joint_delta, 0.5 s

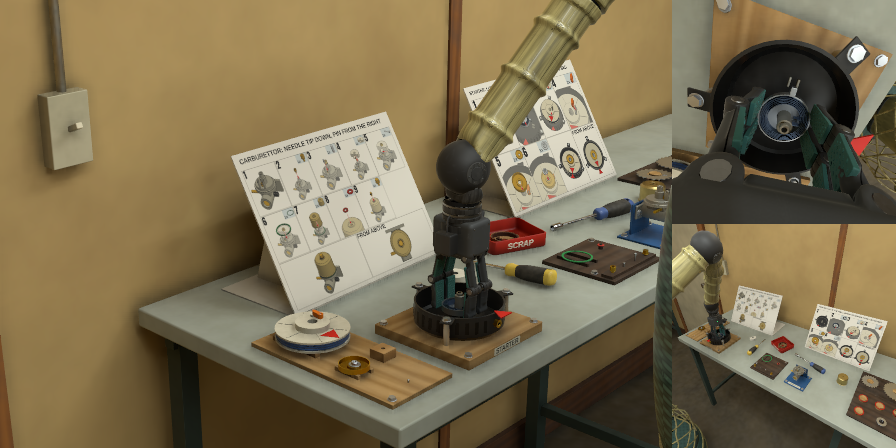R joints 131 25 27 121 -69 -40 -21, 617 -156 60, 0 0 -100, -100 8 0, 54. Torso joints 655. Camera -315 1297 809, 60 -73 -34, -77 -63 -1

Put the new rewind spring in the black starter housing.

R490493494498490513508490
